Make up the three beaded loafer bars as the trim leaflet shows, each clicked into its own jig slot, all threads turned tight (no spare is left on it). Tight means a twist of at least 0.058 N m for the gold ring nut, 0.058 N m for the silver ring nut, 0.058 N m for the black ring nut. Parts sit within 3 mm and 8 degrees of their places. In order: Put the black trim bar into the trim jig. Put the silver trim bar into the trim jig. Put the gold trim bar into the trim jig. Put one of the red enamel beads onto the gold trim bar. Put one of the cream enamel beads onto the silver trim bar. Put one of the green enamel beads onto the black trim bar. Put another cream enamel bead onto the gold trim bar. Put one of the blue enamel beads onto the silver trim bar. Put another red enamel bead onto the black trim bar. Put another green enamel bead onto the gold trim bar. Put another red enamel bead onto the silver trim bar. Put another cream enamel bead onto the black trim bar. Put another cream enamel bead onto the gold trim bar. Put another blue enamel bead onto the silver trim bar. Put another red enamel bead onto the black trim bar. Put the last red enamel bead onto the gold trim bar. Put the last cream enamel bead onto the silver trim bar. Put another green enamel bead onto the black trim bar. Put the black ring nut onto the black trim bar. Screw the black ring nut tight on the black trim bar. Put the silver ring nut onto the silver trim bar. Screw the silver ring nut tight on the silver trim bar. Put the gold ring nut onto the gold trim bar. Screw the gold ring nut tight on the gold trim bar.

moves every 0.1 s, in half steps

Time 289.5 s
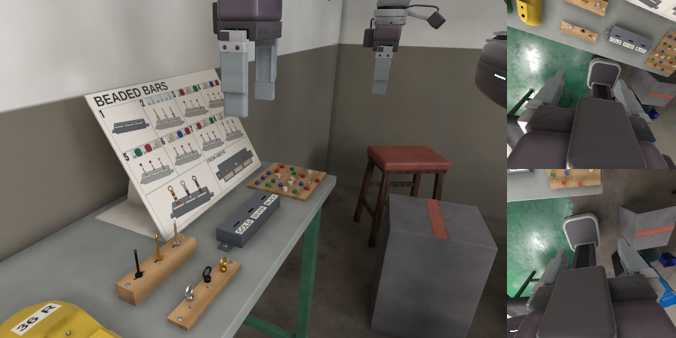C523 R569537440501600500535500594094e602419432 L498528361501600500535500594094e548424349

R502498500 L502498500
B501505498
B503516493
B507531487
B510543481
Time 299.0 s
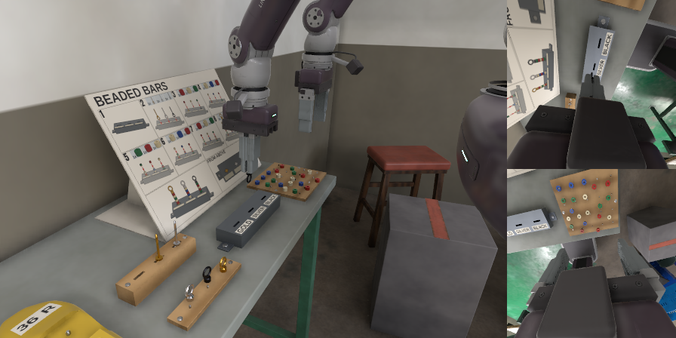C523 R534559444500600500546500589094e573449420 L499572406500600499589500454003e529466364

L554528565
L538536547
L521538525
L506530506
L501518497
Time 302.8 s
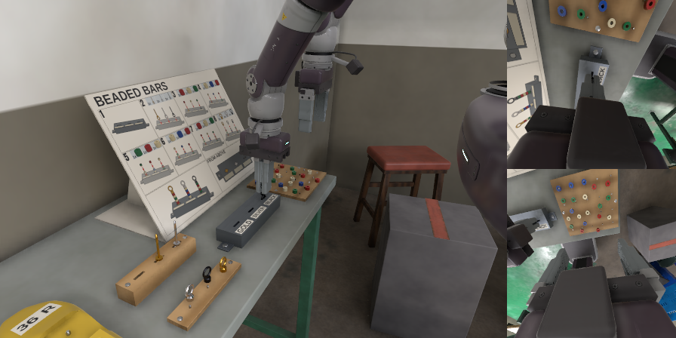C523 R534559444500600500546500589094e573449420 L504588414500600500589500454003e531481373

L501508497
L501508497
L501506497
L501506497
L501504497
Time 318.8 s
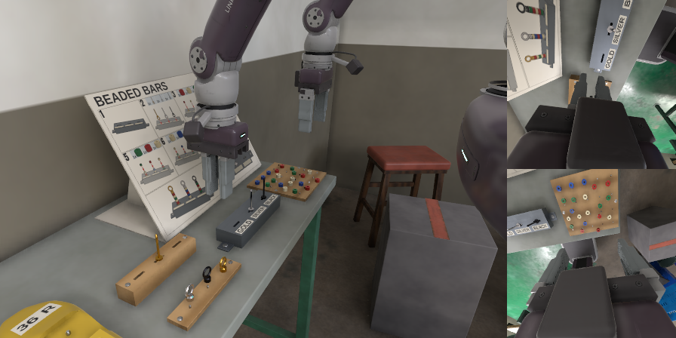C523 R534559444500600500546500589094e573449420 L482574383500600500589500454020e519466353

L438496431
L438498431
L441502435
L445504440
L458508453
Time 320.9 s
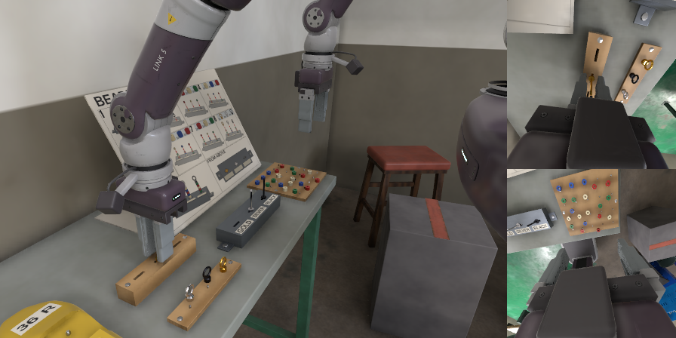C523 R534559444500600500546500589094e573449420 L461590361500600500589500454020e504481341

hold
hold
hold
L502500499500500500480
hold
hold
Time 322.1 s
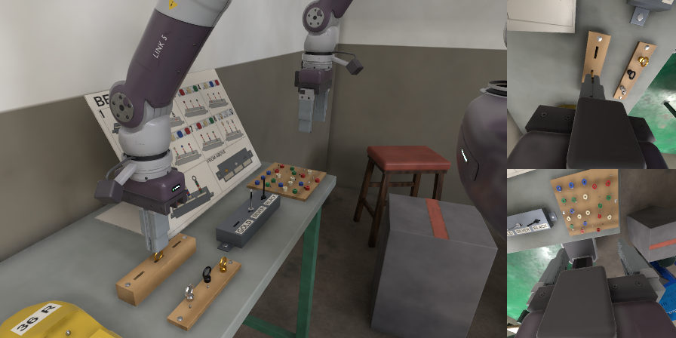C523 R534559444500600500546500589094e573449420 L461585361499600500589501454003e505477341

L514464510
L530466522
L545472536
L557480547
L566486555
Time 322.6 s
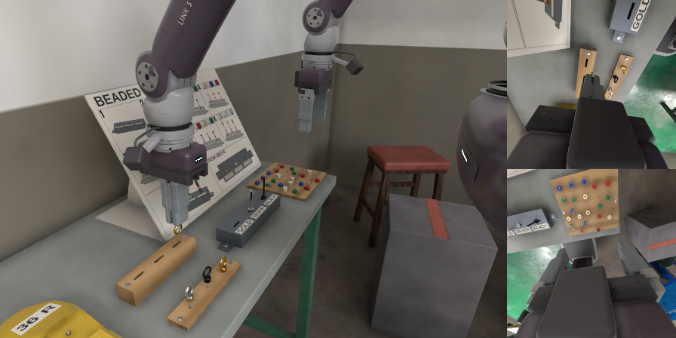C523 R534559444500600500546500589094e573449420 L470577369499600500589501454003e512469345

L569490558
L569494560
L566500555
L562504550
L548512539
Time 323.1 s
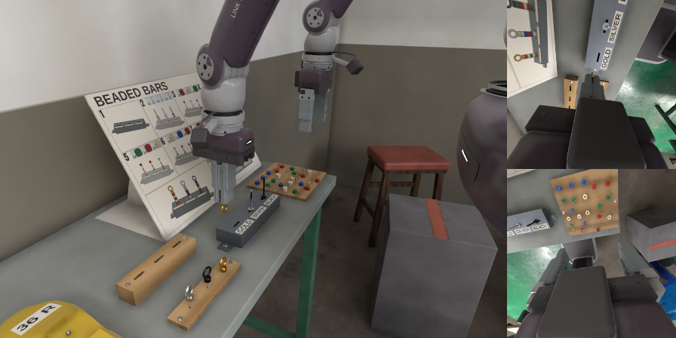C523 R534559444500600500546500589094e573449420 L488577384499600499589500454003e522466355

L525522519
L508522506
L503512501502500499500
L502504499
hold
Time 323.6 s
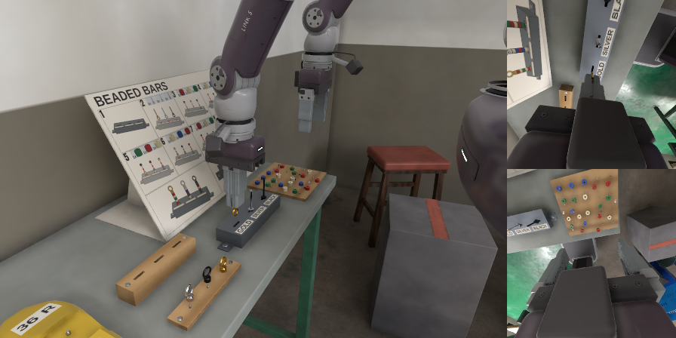C523 R534559444500600500546500589094e573449420 L491581387500600500589500454003e523469357

hold
hold
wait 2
L501502497
L503506497
L506508498
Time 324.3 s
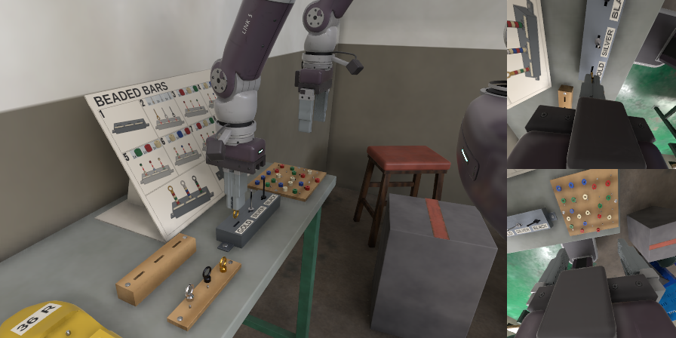C523 R534559444500600500546500589094e573449420 L491582387500600500589500454003e522469358

L504508499
L504508499
L501508497
L501508497
L501508497
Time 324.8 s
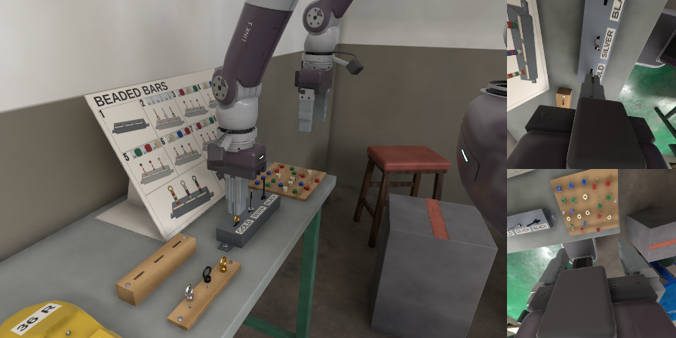C523 R534559444500600500546500589094e573449420 L491585387500600500589500454003e522471358

L502506499
L500502500
L498500501
hold
L496502501
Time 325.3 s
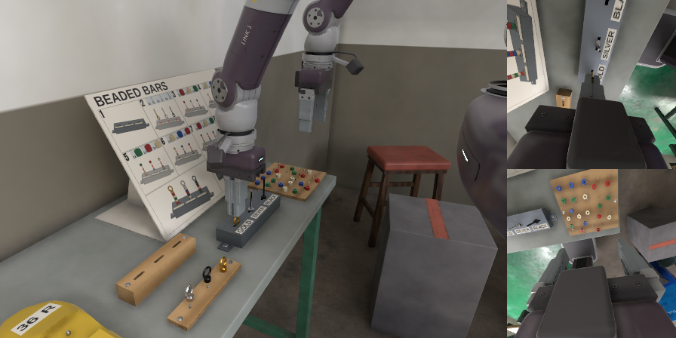C523 R534559444500600500546500589094e573449420 L491586388500600500589500454003e522472359

hold
L498498501
L500502500
L499506498
L501508497
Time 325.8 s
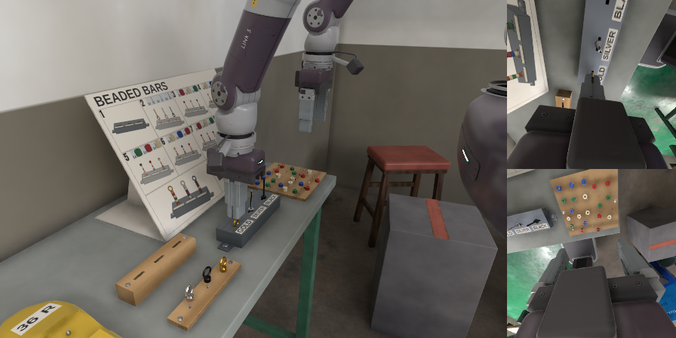C523 R534559444500600500546500589094e573449420 L491587387500600500589500454003e521473359

L501508497
L502510499
L502508499
L501506497
L501506497
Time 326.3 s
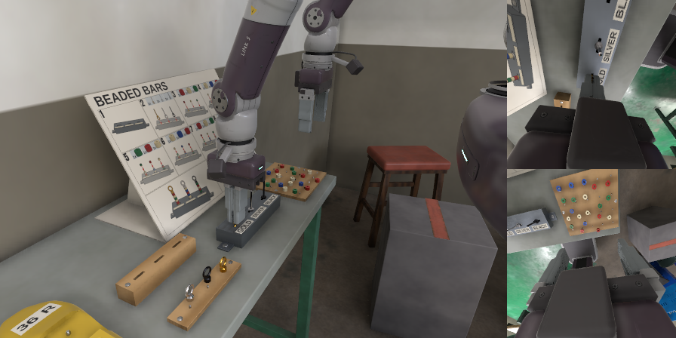C523 R534559444500600500546500589094e573449420 L491590387500600500589500454003e521475359

L501506497
L502506499
L502508499
L501512497
L501514497
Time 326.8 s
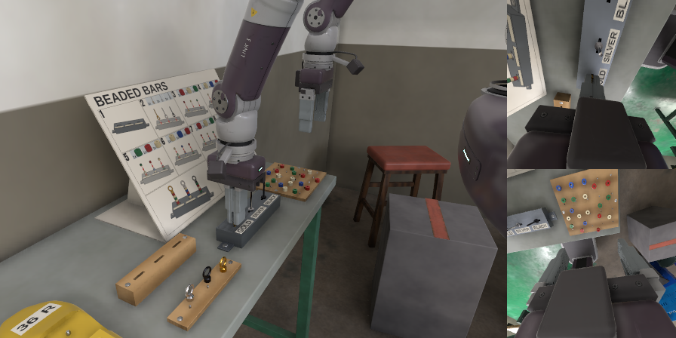C523 R534559444500600500546500589094e573449420 L491590388500600500589500454003e521476360

L501516497
L501516497
L501516497
L501516497
L499498498500500500500
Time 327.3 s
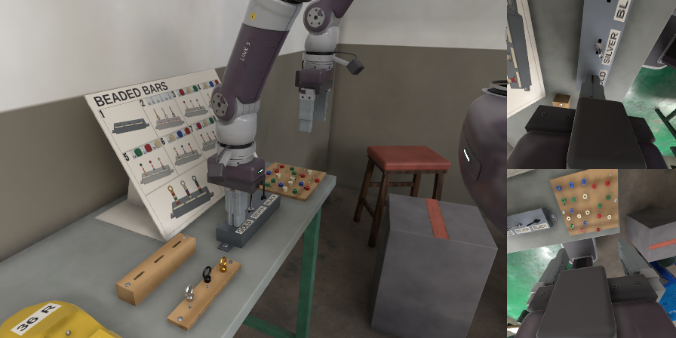C523 R534559444500600500546500589094e573449420 L491591388500600500589500454003e520477360

hold
L501498497501500502500
hold
hold
hold
R501498497500500500460 L501498497501500502537
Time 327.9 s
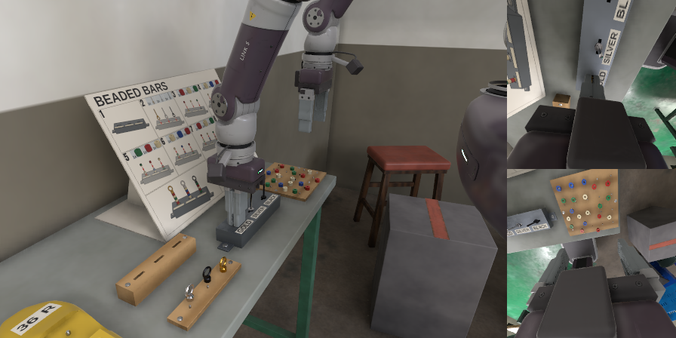C523 R534559444500600500546500589094e573449420 L491591388500600500589500454003e520476360

R501498497500500500460
R501498497500500500460
R502498499500500500464
hold
hold
R501500497
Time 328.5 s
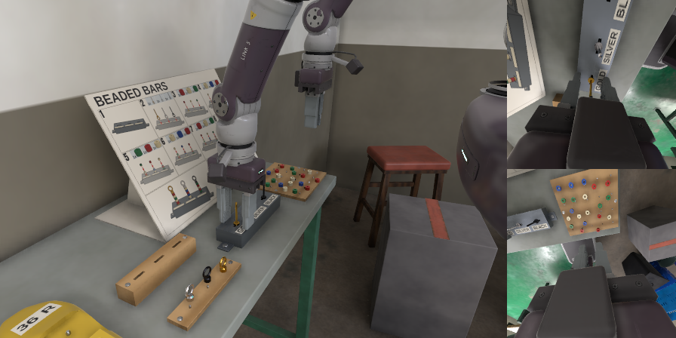C523 R534559444500600500546500589018e573449420 L491591387500600500589500454040e520476360

R499506490 L499486498
R498516480500502500500 L501470497
R498532473500504500500 L501452497
R499548469 L503438497
R497564471501504502500 L501438497500490500500
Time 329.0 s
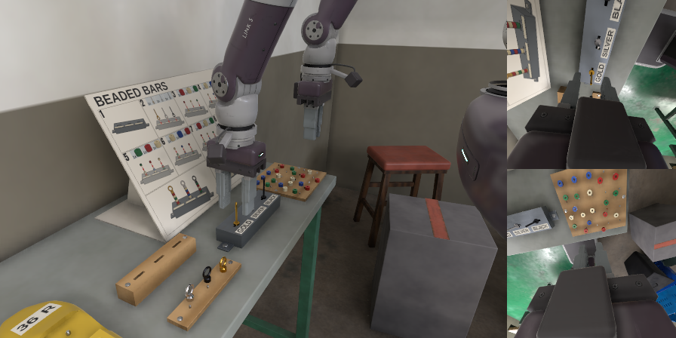C523 R533566439500600500548500588018e569452419 L491582387499600501589501454040e523469357

R498580475501506502500 L502446493499478498500
R499584484 L498444482499468498500
R499578490500504500500 L495438466500460500500
R500562494 L493438446500454500500
R503546495501504502500 L492446427499448498500
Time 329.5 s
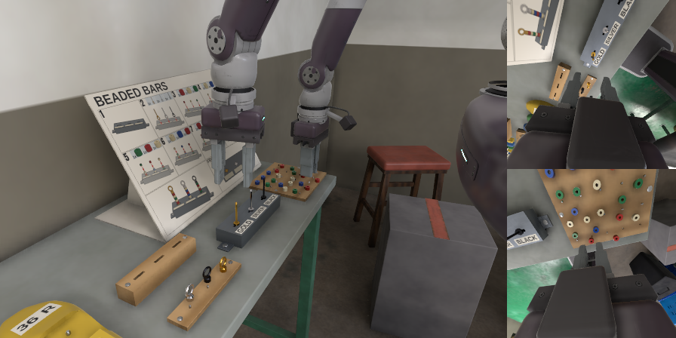C523 R532588435501600500551500586018e560467421 L490566380499600501599501485040e526456349

R501526497 L490460417499444498500
R501514497501502502500 L488472409499440498500
R502504499 L487482407499438498500
L487488406500438500500
L489494405500438500500
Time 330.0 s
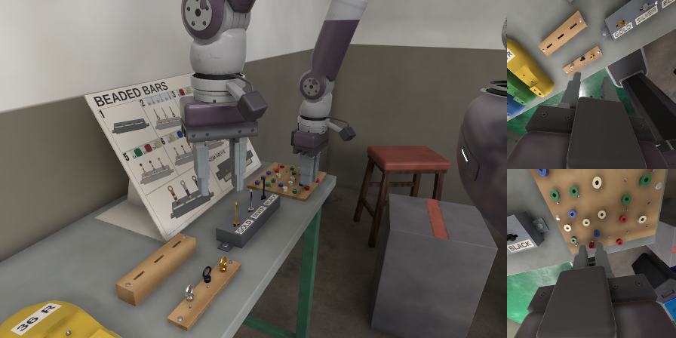C523 R533592435500600500553500585018e558470422 L487558357499600502592500540040e527447335

L488498403497440499500
L488502409497444499500
L488504418498446501500
L493510437498452501500
L495516459500458500500
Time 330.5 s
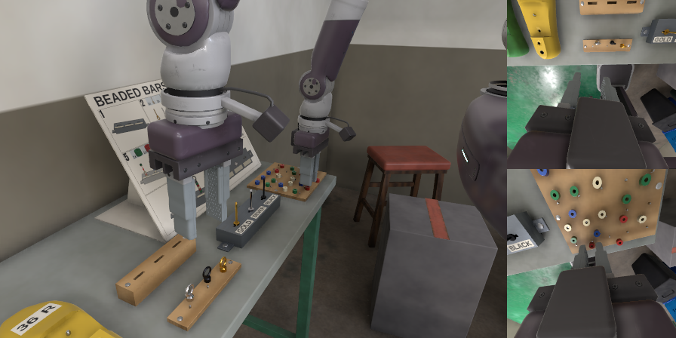C523 R533592435500600500553500585018e558470422 L484559335499600501560500580040e525446323

L500516479499470498500
L499510492498482501500
L499504498498490501500
hold
hold
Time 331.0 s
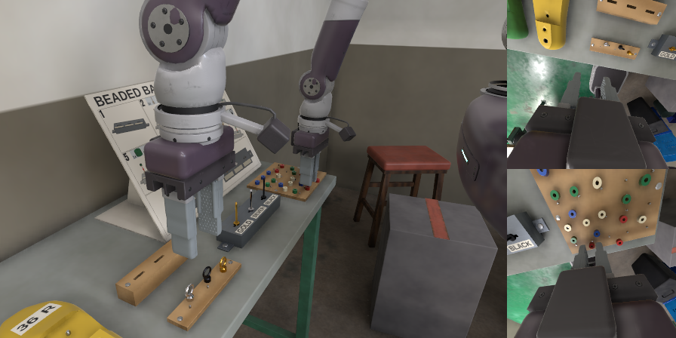C523 R533592435500600500553500585018e558470422 L483562332500600500545500589040e523447322

hold
hold
L503498501
hold
L503498501
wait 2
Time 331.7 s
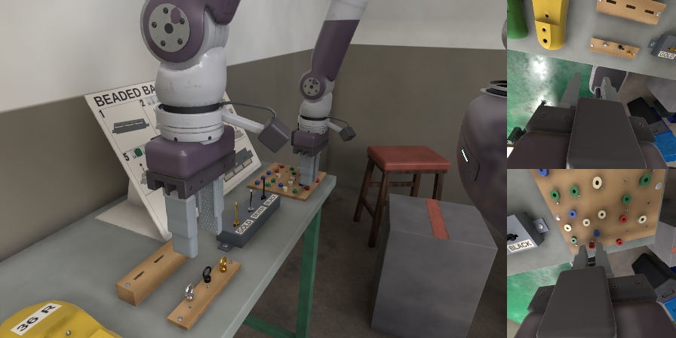C523 R533592435500600500553500585018e558470422 L483562332500600500546500589040e523447323

R500512500
R501524502
R501520502
R502512499
hold
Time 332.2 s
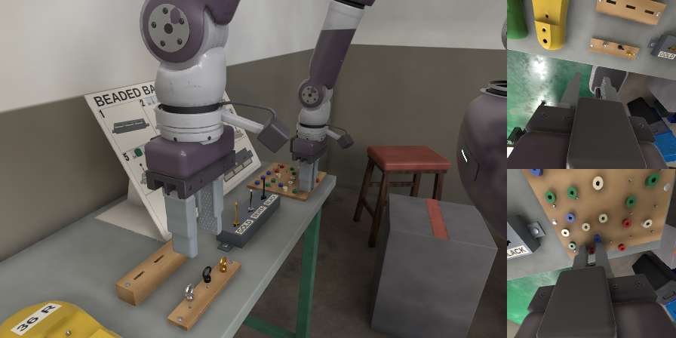C523 R532596435500600500553500585018e557474423 L483562332500600500546500589040e523447323

hold
R502498499
hold
R502498499500500500482
R502498499
hold
